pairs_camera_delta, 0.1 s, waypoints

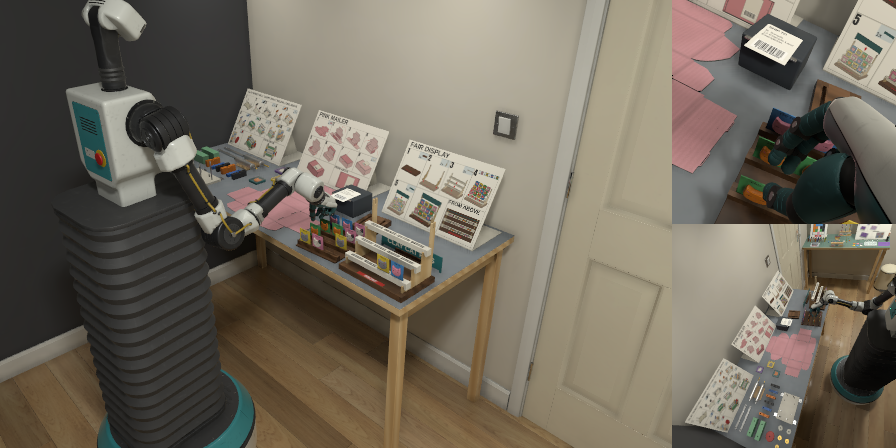R -67 -27 1955, -22 71 67, 66 -40 64, 14, tips 15 32 124, 23 61 125, 7 62 125, -10 40 66, -22 39 60. Base. Camera 1798, 0 -88 -47

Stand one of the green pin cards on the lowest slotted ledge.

position x=-8 y=+7 z=+14 rotation rx=-0.2 ry=-0.3 rz=-0.2 grip=-1 thumb thumb_x=+0 thumb_y=+0 thumb_z=+0 index index_x=+0 index_y=+0 index_z=+0 middle middle_x=+0 middle_y=+0 middle_z=+0 ring ring_x=+0 ring_y=+0 ring_z=+0 little little_x=+0 little_y=+0 little_z=-1 | base forward=+0 left=+1 turn_left=+0.0
